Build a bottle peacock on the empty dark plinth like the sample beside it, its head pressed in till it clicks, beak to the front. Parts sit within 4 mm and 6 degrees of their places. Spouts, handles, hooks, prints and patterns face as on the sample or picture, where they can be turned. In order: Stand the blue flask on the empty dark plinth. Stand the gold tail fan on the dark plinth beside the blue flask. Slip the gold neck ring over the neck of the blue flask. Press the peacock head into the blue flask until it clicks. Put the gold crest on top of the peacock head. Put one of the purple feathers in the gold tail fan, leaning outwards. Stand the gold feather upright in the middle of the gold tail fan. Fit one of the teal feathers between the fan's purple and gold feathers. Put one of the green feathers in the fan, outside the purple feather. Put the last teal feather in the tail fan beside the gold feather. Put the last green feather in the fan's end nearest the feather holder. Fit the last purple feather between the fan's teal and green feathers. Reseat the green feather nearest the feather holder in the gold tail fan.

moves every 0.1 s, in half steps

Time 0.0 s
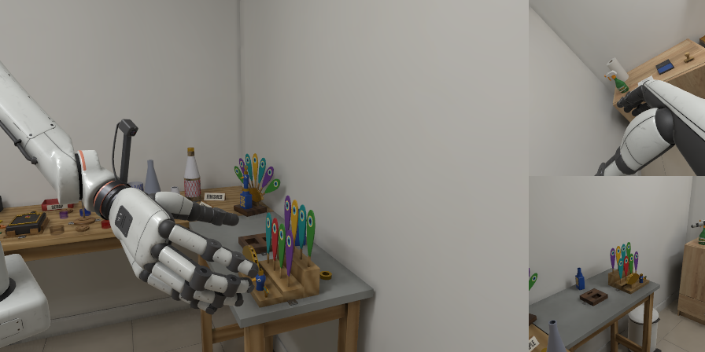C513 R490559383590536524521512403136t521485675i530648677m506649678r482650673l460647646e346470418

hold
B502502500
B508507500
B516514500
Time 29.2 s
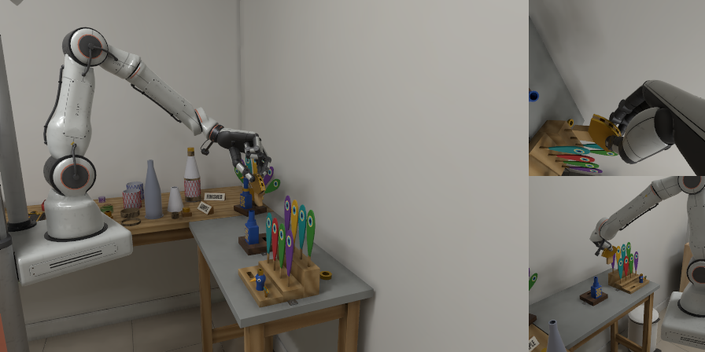C513 R493572553534568435592488536007t522550676i534578678m508579678r485560580l469559572e376473522

R512558576
R511566569502498501500
R512574563503498504500
R512576554
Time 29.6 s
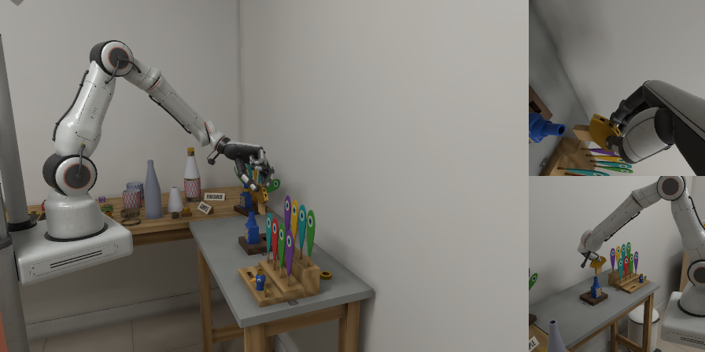C513 R496585568533569435592490537007t521550676i533578678m508579678r486561579l469559572e388479536

R511580547504498502500
R512582541
R512574529502496501500
R508564520
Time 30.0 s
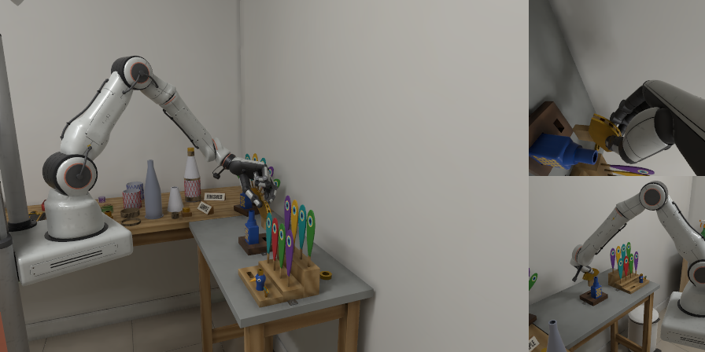C513 R499605579532570436592492537007t521550676i533578678m508579678r486561579l469559572e397489548

R503546511
R503534504
R500520500
R499510497
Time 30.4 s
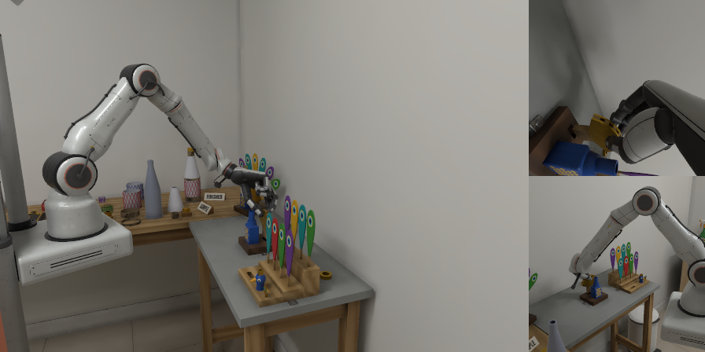C513 R500613581533570436592491538007t521550676i533578678m508579678r486561579l469559572e400493552

R499502497t504538483
R499500497
hold
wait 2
R499500497
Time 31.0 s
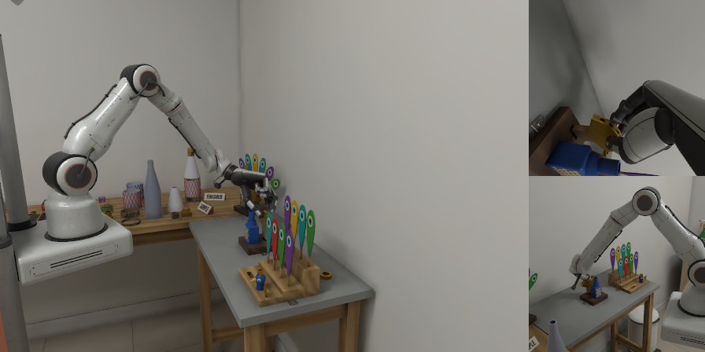C513 R500614581533570437592491538007t521550676i533578678m508579678r486561579l469559572e401493552

R498502499
R498504499
R498504499
R499506497
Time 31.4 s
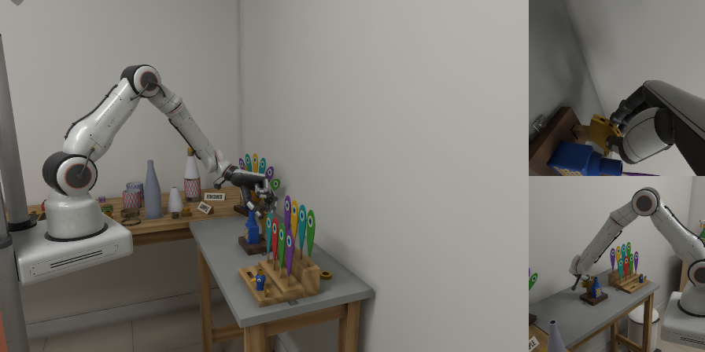C513 R500615581533570437592491538007t521550676i533578678m508579678r486561579l469559572e401494553

R499506497
R499506497
R498508499
R499512497501500503500
